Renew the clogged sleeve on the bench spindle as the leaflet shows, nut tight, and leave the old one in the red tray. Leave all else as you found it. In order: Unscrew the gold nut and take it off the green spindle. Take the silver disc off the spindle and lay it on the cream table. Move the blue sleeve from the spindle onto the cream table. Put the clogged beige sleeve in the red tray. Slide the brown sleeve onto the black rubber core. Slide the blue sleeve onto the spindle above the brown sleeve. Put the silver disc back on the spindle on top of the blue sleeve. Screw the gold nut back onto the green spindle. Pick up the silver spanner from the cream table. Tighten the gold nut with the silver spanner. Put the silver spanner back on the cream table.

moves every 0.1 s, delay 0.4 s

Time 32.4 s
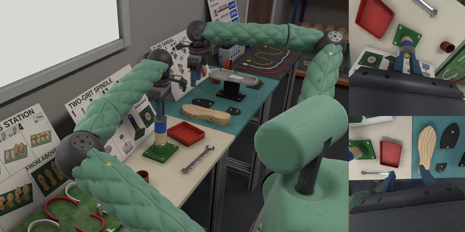C530 R522654583500600500532500595063e647606565 L487666533500600500476500403016e446625414

L500499497500443501500
L500499497499444501500
L500499497499444500500
L501499497500444500500
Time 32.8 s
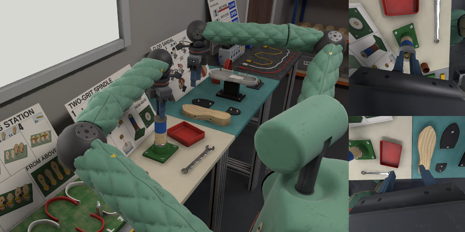C530 R522654583500600500532500595063e647606565 L487666533500600500555500417016e448617412

L501499497500444501500e517478504
L501499497499444500500
L501499497499445500500
L501499497499443500500
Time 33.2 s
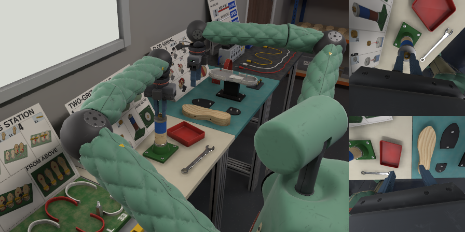C530 R522654583500600500532500595063e647606565 L487666533500600500599500486016e453608410

L502499497499444500500e524477506
L502499497499444500500
L502499497499444500500
L502499497499445500500
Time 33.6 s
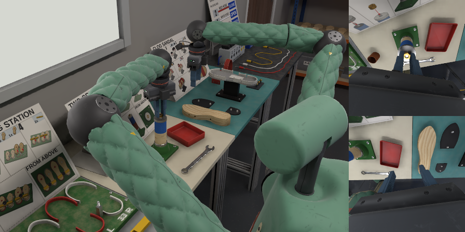C530 R522654583500600500532500595063e647606565 L486666533500600501577499564016e459597409

L502499498499445500500
L502499498499448500500
L502499498499461501500
L502499498500479501500
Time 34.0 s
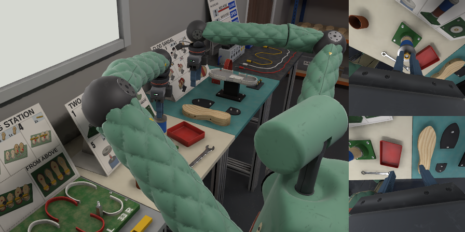C530 R522654583500600500532500595063e647606565 L486666533500600501504499600016e469586409

L502499498500491500500
hold
hold
L502499498500501499514
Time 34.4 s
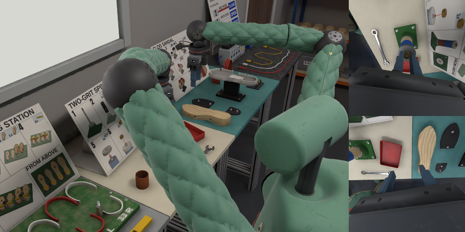C530 R522654583500600500532500595063e647606565 L486666533500600500437500578016e480577410

L502499498500501499511
hold
L501498499500500500500
L500498499500501500500
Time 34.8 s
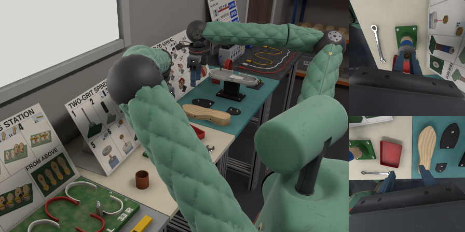C530 R522654583500600500532500595063e646606565 L486666533499600500431500572016e482576410

L500498498500507500500
L500498498500517500500
L501499499500534500500
L501499499500548500500
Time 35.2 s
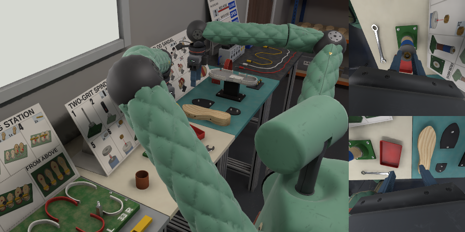C530 R522654583500600500532500595063e647606565 L487666533500600500431500572027e481576410

L500499499500555500500e474528506
L500499498500555500500
L501498498500556500500
L501498498501555500500
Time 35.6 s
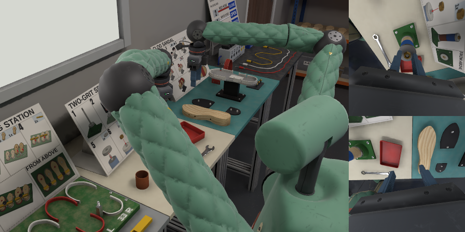C530 R522654583500600500532500595063e646606565 L487666533500600500462500593027e477579409

L501499499501557500500
L501499499500556500500
L501499499500557500500e486529510
L501499498500555500500
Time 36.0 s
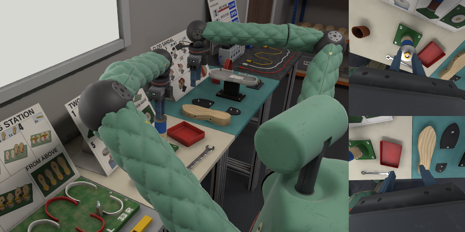C530 R522654583500600500532500595063e647606565 L486666533500600500543500590027e465590409

L501498498500555500500
L501498498500556500500
L500499499500556500500
L501499499500556500500
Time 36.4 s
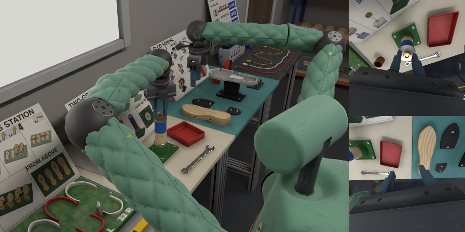C530 R521655583500600500532500595063e647606565 L486666533500600500596500529027e457601409

L501499499500556500500e494523510
L501499498500556500500
L501498498500557500500
L500499499500557500500
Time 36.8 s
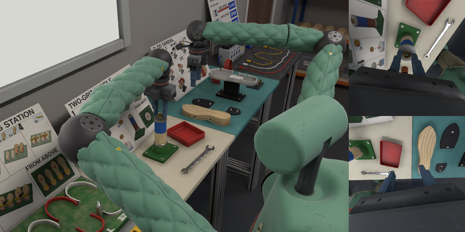C530 R522654583500600500532500595063e647606565 L486666533500600500586500449027e451612411

L500499499500556500500
L501499499500555500500
L501499498500556500500e499517509
L501498498500557500500
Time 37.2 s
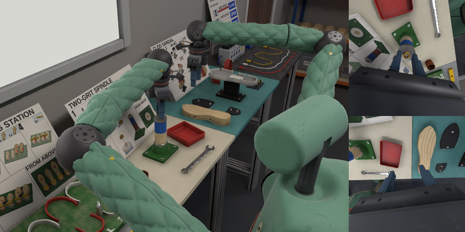C530 R522654583500600500532500595063e647606565 L487666533500600500519500402027e447620412

L501498498500555500500
L501499499500553500500
L500499499500538500500
L501499499500522500500
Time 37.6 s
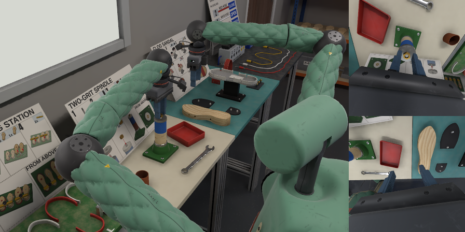C530 R522654583500600500532500595063e647606565 L486666533500600500441500419027e445628414

L501498499500510500500
hold
hold
L501498498501500501482
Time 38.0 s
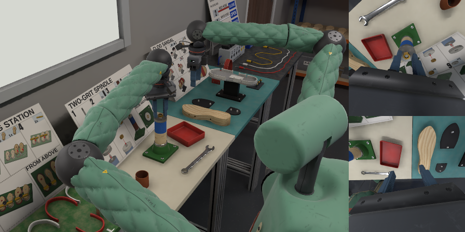C530 R521655583500600500532500595063e647606565 L486666533500600500404500472027e444633415

hold
L501498499500500500500
hold
L501498499500498500500
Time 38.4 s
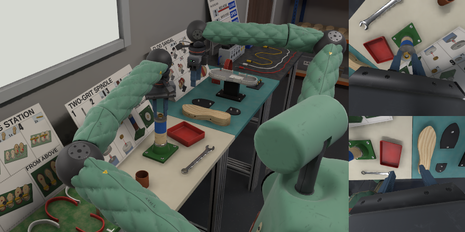C530 R522654583500600500532500595063e647606565 L487666533500600500403500477027e444634416

L501498499500493500500e505489501
L501498499500484500500e507478497
L501498498500466500500
L500498498500451500500e507483500
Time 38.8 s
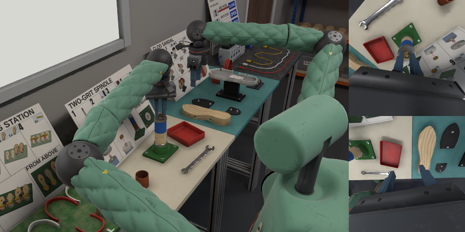C530 R522654583500600500532500595063e647606565 L487666533500600500403500477016e444634416

L500498498500444500500
L500498498500444500500
L500498498500444500500
L500498498500444501500
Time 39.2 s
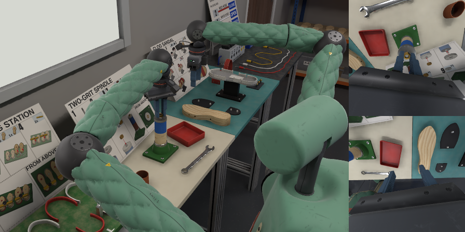C530 R522654583500600500532500595063e647606565 L487666533500600500417500444016e446626414

L500498498500444501500e512481502
L500497498500445500500
L500497498500447500500e508491504
L500497498500450501500
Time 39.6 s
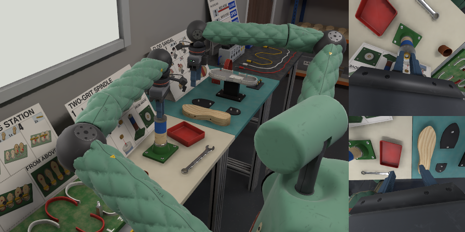C530 R522654583500600500532500595063e647606565 L487666533501600500486500401016e448619412

L500497497499449501500
L501497497500445500500
L501497497500444500500
L501497497499444500500e518478505
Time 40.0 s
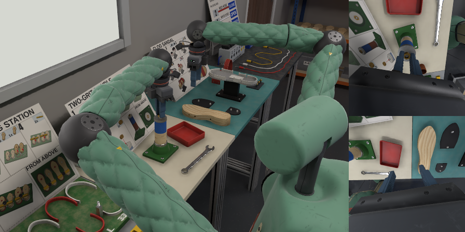C530 R522654583500600500532500595063e647606565 L487666533500600500554500416016e451611410

L501497497499445500500
L501497497499444501500
L501497497499444500500
L501497497499444500500e525479507
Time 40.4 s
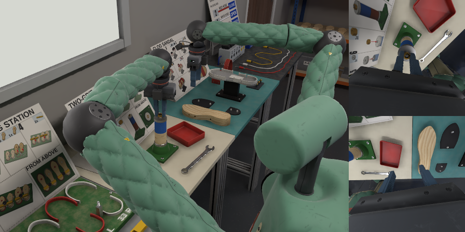C530 R521654583500600500532500595063e647606565 L487666533500600501598500480016e455603409

L501497497499445500500
L502497497499445501500
L502496497499457500500
L501497498500474500500
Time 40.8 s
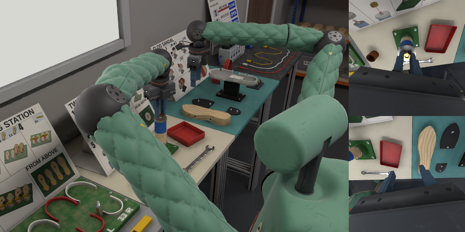C530 R522654583500600500532500595063e647606565 L486666533500600501574499567016e463592409

L501498498500488500500
hold
hold
L501496498
